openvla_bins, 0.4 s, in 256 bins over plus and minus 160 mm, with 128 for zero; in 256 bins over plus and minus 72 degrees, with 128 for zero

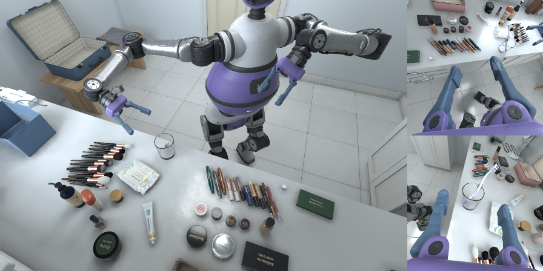R -252 -56 832, 82 57 9, -43 71 -56, 100. L 228 -138 721, -56 81 19, -83 -56 -8, 60. Camera 771, -3 -62 -78

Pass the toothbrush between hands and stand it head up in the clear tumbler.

done
